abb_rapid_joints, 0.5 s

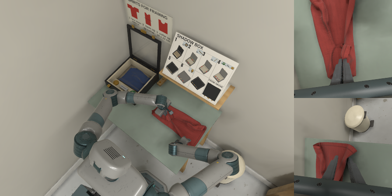R joints 73 24 -124 118 -158 83 34, 545 -118 32, 58 -8 -81, -80 11 -59, 35. L joints 59 30 -74 100 55 -90 -27, 619 129 96, 15 -1 -99, -99 3 -15, 3. Torso joints 824. Base. Camera 61 -284 1565, 35 36 -87, 61 -79 -9
T_ROB_R: MoveAbsJ [73.5,23.9,-123.7,117.7,-158.1,82.6,34.3], vmax, fine, tool0;
T_ROB_R: g_MoveTo 34.7;
T_ROB_L: MoveAbsJ [58.6,29.6,-73.5,99.7,55.3,-89.8,-27.1], vmax, fine, tool0;
T_ROB_L: g_MoveTo 2.9;
Set_torso [823.5];
Set_base [0.0,0.0,0.0];

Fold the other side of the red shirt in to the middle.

T_ROB_R: MoveAbsJ [72.3,23.1,-124.1,117.5,-158.9,83.7,34.8], vmax, fine, tool0;
T_ROB_R: g_MoveTo 7.7;
T_ROB_L: MoveAbsJ [58.6,29.6,-73.5,99.7,55.2,-89.8,-27.0], vmax, fine, tool0;
T_ROB_L: g_MoveTo 0.9;
Set_base [0.0,-0.1,0.0];
